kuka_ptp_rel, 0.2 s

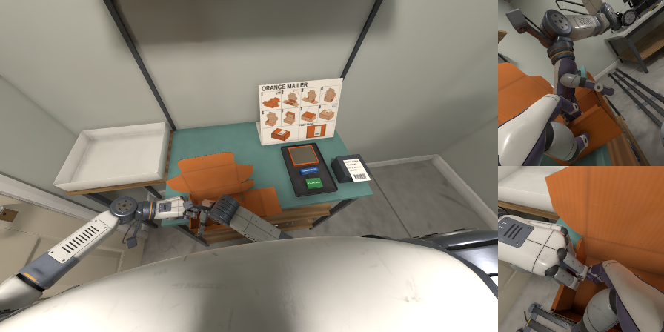R joints 2 1 -53 103 5 -72 66, 315 154 899, -35 51 -79, 93 6 -37, 96, tips 15 -11 123, 21 105 124, 4 105 125, -12 106 122, -28 104 103. L joints 0 56 -36 102 113 -49 -93, 340 189 901, 2 -37 -93, -6 93 -37, 8, tips 15 -39 122, 24 -62 125, 6 -62 125, -10 -43 56, -22 -42 51. Torso joints 870. Base. Head -9 57. Camera 119 -11 1568, 53 -8 -84, -15 -99 0

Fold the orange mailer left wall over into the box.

R: PTP_REL {A1 0.21, A2 -1.01, A3 -0.31, A4 -0.98, A5 -0.56, A6 0.07, A7 0.22}
R: GRIP(95.5)
L: GRIP(0.0)
